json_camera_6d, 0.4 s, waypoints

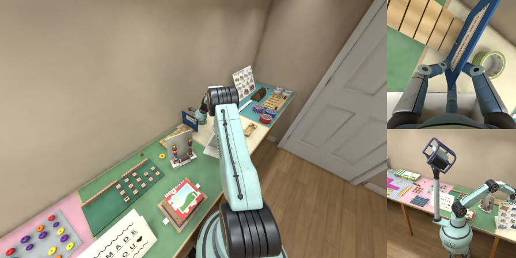R 24 -48 1008, -28 51 81, 68 -49 55, 3, tips 0 -10 147, 8 5 147, -7 5 147. Base. Camera 741, 0 -74 -67
{"arm": {"position": [0.024, -0.048, 1.008], "rotation": [-0.678, -0.705, 0.211, 0.679, -0.488, 0.548], "gripper": 0.003, "thumb": [0.000, -0.010, 0.147], "index": [0.008, 0.005, 0.147], "middle": [-0.007, 0.005, 0.147]}, "base": [0.000, 0.000, 0.000]}

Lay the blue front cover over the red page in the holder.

{"arm": {"position": [0.024, -0.060, 0.996], "rotation": [-0.677, -0.705, 0.211, 0.679, -0.488, 0.548], "gripper": 0.000, "thumb": [0.000, -0.006, 0.145], "index": [0.005, 0.003, 0.146], "middle": [-0.005, 0.003, 0.146]}, "base": [0.000, 0.000, 0.000]}
